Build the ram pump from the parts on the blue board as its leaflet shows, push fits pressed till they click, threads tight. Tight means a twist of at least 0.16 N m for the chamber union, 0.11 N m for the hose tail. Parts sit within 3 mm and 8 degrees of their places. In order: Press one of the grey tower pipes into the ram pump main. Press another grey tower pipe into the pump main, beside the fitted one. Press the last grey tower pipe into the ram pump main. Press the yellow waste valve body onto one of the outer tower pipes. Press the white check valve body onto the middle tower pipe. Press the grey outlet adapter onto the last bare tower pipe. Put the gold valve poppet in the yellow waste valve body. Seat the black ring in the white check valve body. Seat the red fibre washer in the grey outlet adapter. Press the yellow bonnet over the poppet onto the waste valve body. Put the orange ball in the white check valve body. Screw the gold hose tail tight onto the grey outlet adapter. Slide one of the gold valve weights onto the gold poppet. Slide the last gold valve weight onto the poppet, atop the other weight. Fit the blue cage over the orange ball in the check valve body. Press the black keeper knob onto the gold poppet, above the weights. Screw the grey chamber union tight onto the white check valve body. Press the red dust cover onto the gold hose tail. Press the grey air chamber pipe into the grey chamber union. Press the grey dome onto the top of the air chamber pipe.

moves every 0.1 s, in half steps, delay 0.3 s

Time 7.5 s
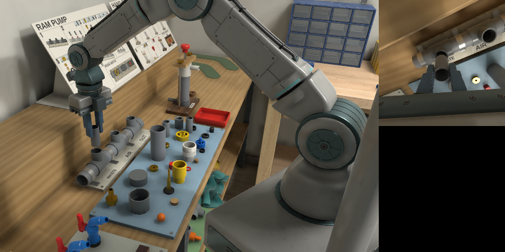C528 R435627468500600500560500580025e504523436

R500530500
R502526500
R502530500
R500530500
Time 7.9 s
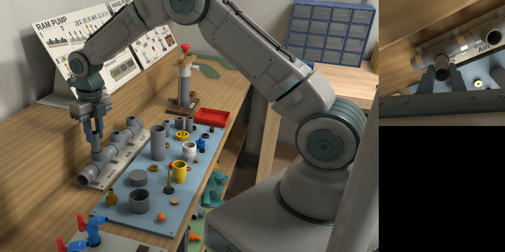C528 R435632468501600500560500580025e502526437

R500524500
R500524500
R500532500
R500532500
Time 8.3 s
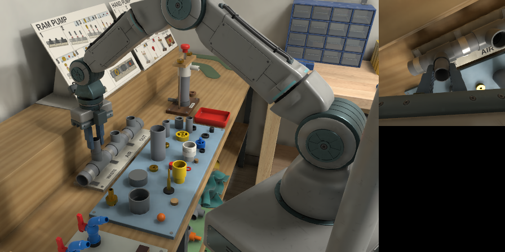C528 R435637468500600500560500580025e501529438

hold
R500532500500500500500
hold
hold
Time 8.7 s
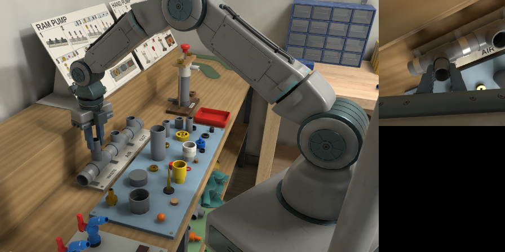C528 R435637468500600500560500580025e500529438

R500512500
R500496500
R500492500
hold
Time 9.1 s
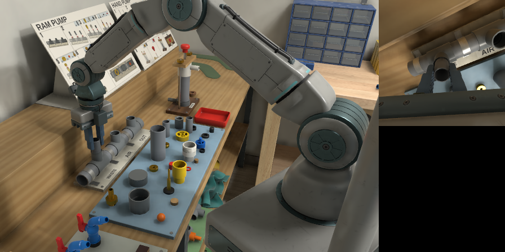C528 R435637468500600500560500580025e501529438

hold
R500492500500500500515
R500488500
R504474501
R507460505
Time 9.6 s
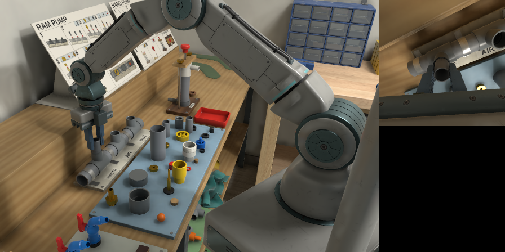C528 R435637468500600500560500580028e501528437

R522440523
R537436542
R555454563
R565484573500500500503
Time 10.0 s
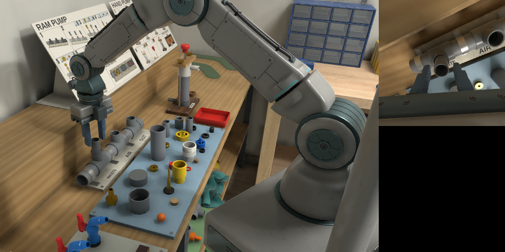C528 R435631469500600500560500580040e504524437

R571510579
R568520580
R568528580
R571530579
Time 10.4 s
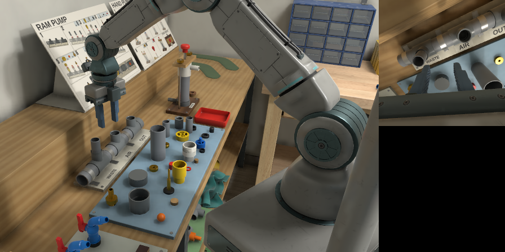C528 R446623481500600500560500580043e512519443

R571530579
R569530578
R569530578
R569530578500502500500
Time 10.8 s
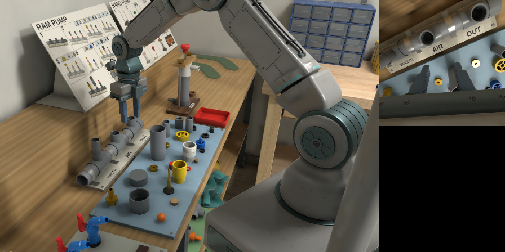C528 R460629498500600500560500580043e518522452

R567530576
R562528573
R550522556
R535514539
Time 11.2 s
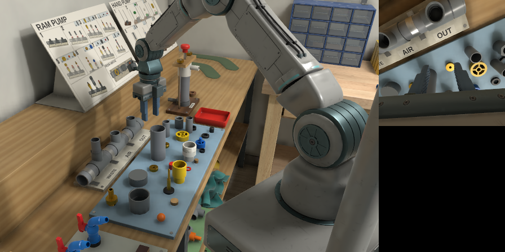C528 R474635514500600500561500579043e524527461

R517506519
hold
R500500500
hold
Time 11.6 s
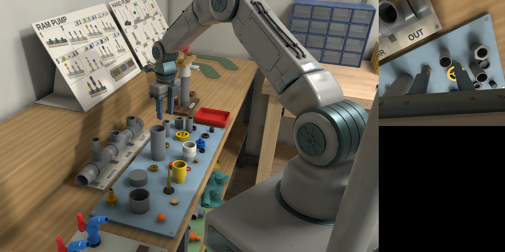C528 R483639524500600500561500579043e528531466

hold
R498516500
R498532500
R498546500
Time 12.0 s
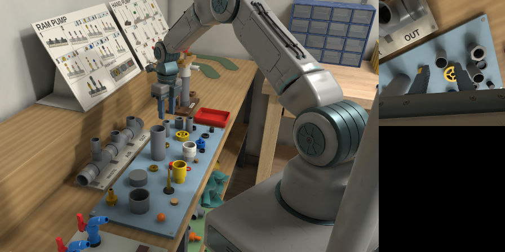C528 R483639525500600500561500579043e528531466

R500544500
R500538498
R500526500
R500514500
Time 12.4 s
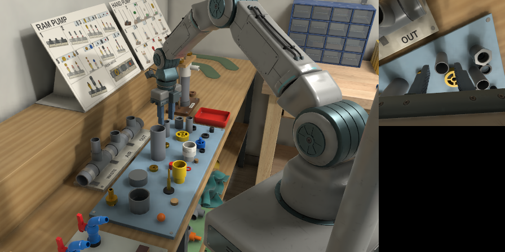C528 R483647524500600500561500579043e526535468

hold
hold
R500500500500500500460
R500500500500500500460
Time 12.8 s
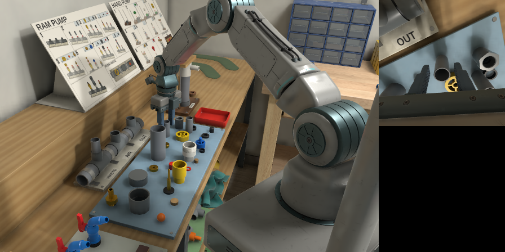C528 R483650524500600500561500579043e526537469

R500500500500500500460
hold
hold
hold
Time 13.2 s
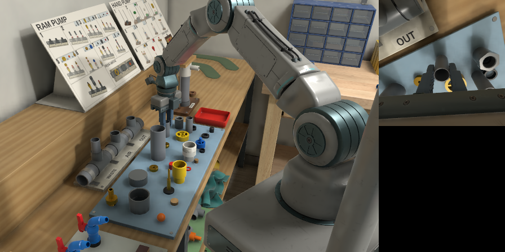C528 R483650524500600500561500579025e526537469

R493478495
R482456486500498500500
R457442469500494500500
R436442453500492498500
R417446442498492498500
R414450437500492500500
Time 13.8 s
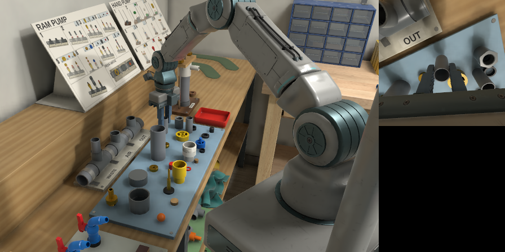C528 R479643522499600500560500580025e525533466

R414456437500490500500
R412456437500490500500
R410460438500492500500
R415466441500492500500
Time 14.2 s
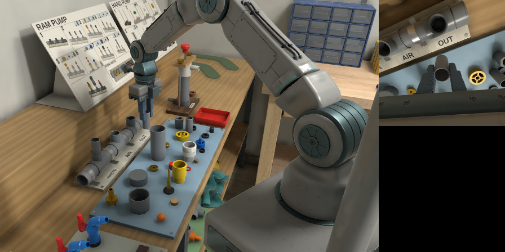C528 R463633509500600500555500584025e518529458

R434482451
R454496465498496502500
R477502483
hold
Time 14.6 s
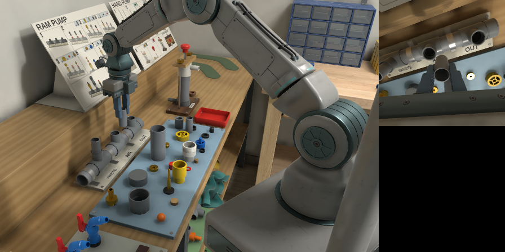C528 R446626497501600500550499587025e510529451

hold
R500500500
hold
hold
R502514500
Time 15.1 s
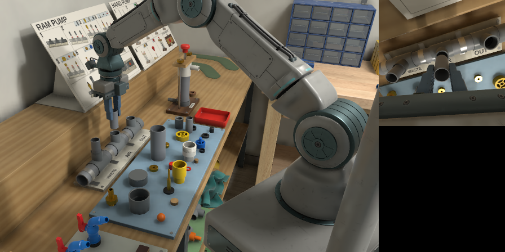C528 R443627495500600499549501587025e509530450

R502530500
R502536500
R500532500
R500528500
R500528500
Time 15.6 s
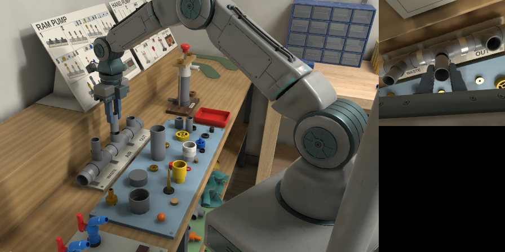C528 R443632495500600499549501587025e508532451

R500526500
R500526500
R500524500
R500532500
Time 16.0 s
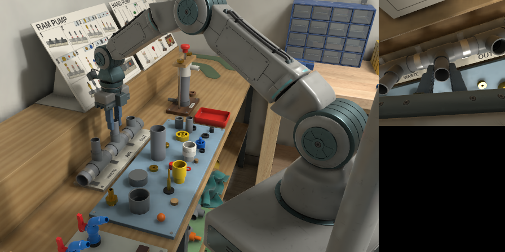C528 R443637495500600499549501587025e507535452

R500532500
R500532500500500500500
hold
hold
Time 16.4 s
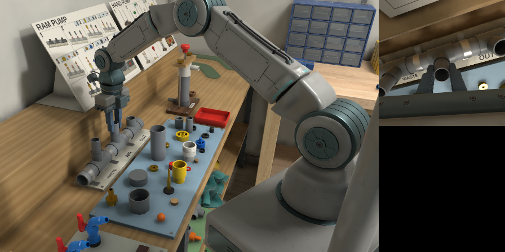C528 R443638495500600500549500587025e506536452

R500514500
R500496500
R500492500
hold
hold
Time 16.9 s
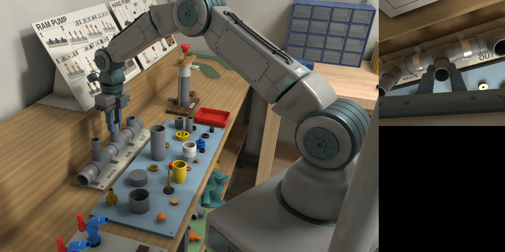C528 R443638495500600500549500587025e507535452

R500492500500500500515
R500488500
R504470501
R511454504
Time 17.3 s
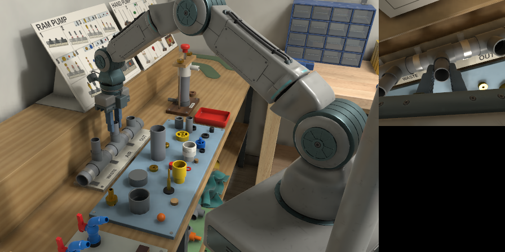C528 R443637495500600500549500587034e507535452

R535438521
R560436536
R582462552
R593492556498500500503
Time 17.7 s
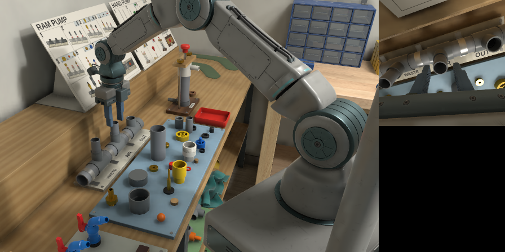C528 R446629497500600500549500587040e510529451

R599518559
R599528559
R599534559
R597534559
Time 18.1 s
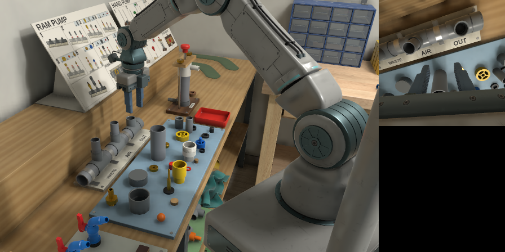C528 R463625508499600500549501587043e521523456

R597534559500502498500
R597534559
R595534559
R591530556
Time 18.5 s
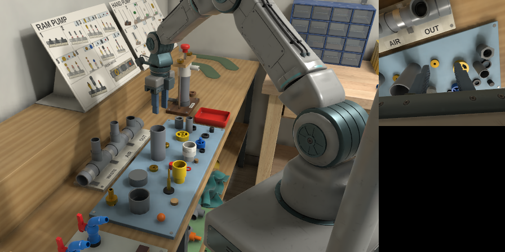C528 R483632520500600499550501587043e530524463

R575524545
R553518532
R525510517
hold
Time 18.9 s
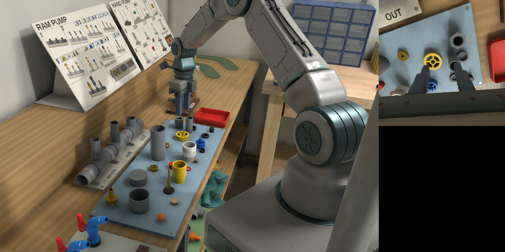C528 R501638531500600499550501587043e538528470

hold
hold
hold
R500514498
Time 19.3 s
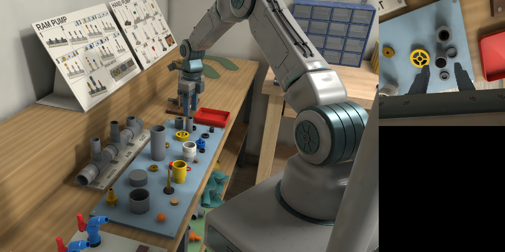C528 R504639534500600500550500587043e540529471

R498532498
R498544498
R498544500
R500536500
R500526500
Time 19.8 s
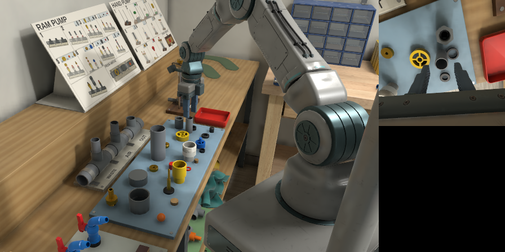C528 R504643533500600499550500587043e539532473

R500514502
R500506500
hold
R500500498500500500460
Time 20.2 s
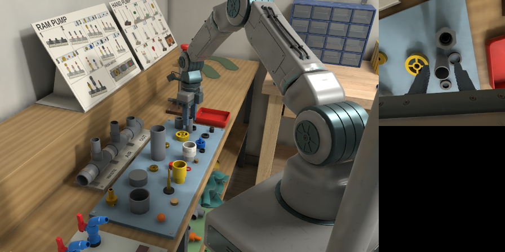C528 R504650533500600500550500587043e538535474

R500498500500500500460
R500498500500500500474
hold
hold
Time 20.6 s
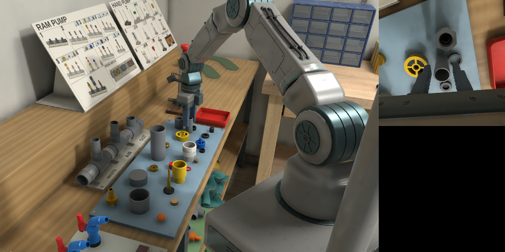C528 R504650533500600500550500587025e538535474

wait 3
R500478500
R496454499
R480426496500498500500
R461416491500496500500
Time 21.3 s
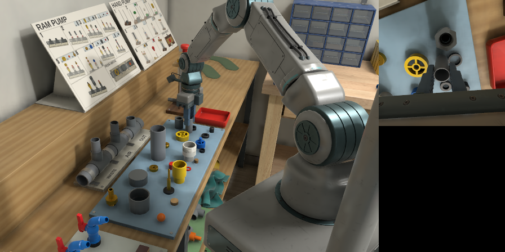C528 R504649533500600500550500587025e538535474

R433422487500494500500
R414440482
R400462481500496500500
R394476480500496500500
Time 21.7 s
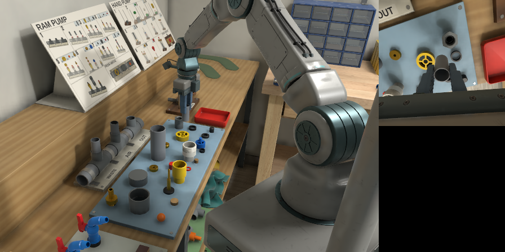C528 R497634532500600500548500588025e536527469

R390488479500494500500
R390494479
R392496480500496500500
R400494479500496500500
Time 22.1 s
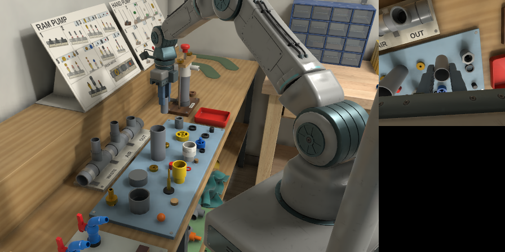C528 R475628527500600500545500589025e526531466

R420496483500496502500
R443496489
R472498497
R490500498
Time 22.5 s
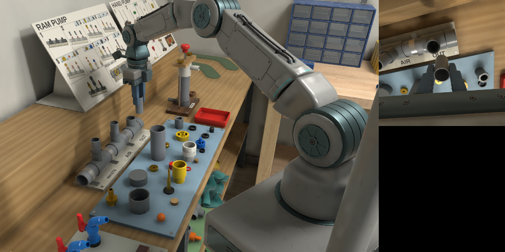C528 R455627523501600499543500590025e515541464

hold
hold
hold
R500514500
R500530502
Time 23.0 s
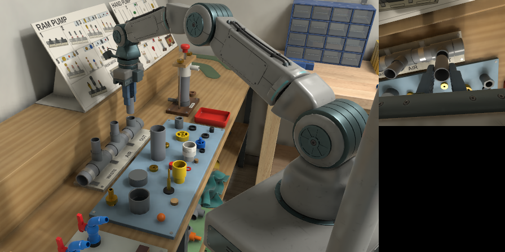C528 R452627522500600499542501591025e513544463

R500538502
R502532502
R502526500
R502526500
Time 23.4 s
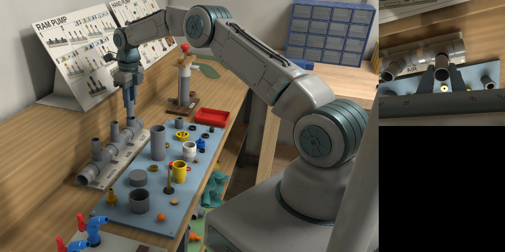C528 R452631523500600499542501591025e512547464

R500528500
R500528500
R500526500
R500530500
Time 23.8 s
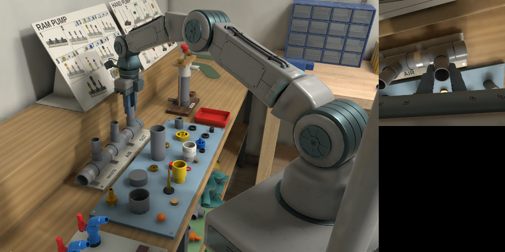C528 R452637523500600499542501591025e512549465

R500532500500500500500
hold
hold
R502512500
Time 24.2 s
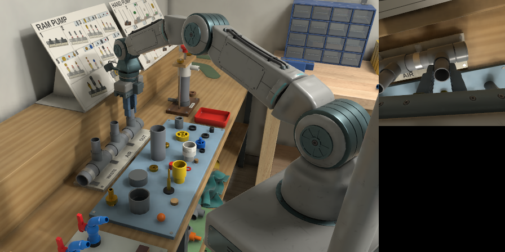C528 R452637523500600500542500591025e511550465

R502496500
R502492500
hold
hold
R500492500500500500515
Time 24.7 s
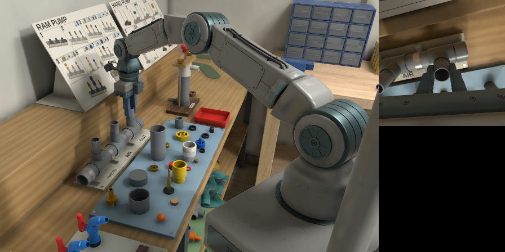C528 R452637523500600500542500591025e512549465

R500488498
R503472496498496500500
R506454489498492500500
R522434472500486500500
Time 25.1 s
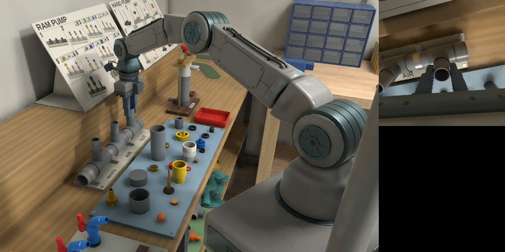C528 R452636523500600500542500591040e512548465

R537426446500482500507
R551444424500480500500
R560470412500480500506
R567496405500478498500e553408457
